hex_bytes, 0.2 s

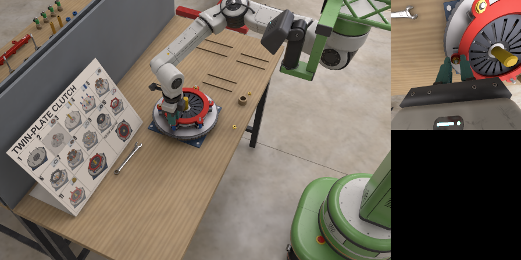R -83 1140 951, 0 100 0, 38 0 93, 23. Base. Camera 1250, 0 79 62, 100 0 0

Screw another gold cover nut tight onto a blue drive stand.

8017FF7FC8007FF2A7C14800800800
